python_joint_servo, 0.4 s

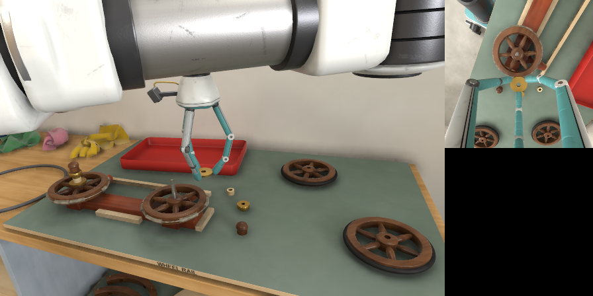R joints 95 62 -93 111 -88 90 -128, 446 -238 129, -1 1 -100, 100 -5 -1, 33, tips 0 -24 199, 20 11 199, -20 11 199. Torso joints 371. Base. Camera -73 -492 415, 86 34 -38, 35 -94 -6
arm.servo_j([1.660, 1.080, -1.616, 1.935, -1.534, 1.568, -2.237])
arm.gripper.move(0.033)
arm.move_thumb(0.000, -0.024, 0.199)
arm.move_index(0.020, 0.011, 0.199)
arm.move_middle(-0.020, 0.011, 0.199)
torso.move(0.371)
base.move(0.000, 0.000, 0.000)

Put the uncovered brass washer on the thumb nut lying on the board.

arm.servo_j([1.574, 1.143, -1.647, 1.750, -1.597, 1.477, -2.484])
arm.gripper.move(0.019)
arm.move_thumb(0.000, -0.016, 0.197)
arm.move_index(0.008, 0.006, 0.196)
arm.move_middle(-0.008, 0.004, 0.196)
torso.move(0.374)
